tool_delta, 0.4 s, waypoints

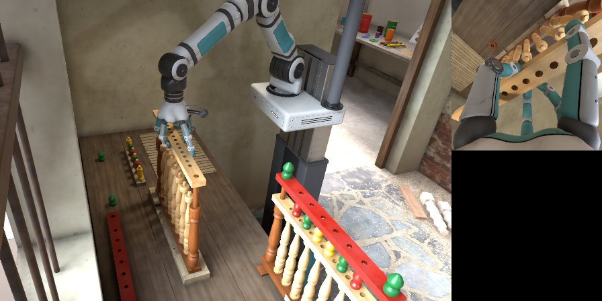R -124 613 1035, 1 100 0, -93 1 -38, 38, tips 0 -29 146, 92 -33 143, 14 22 146, -14 22 145, -91 -32 144. Base. Camera 1004, 4 52 85, 100 -7 0

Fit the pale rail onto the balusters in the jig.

R499500547500500500485t500534479i497503502m505470486r494472488l501502501
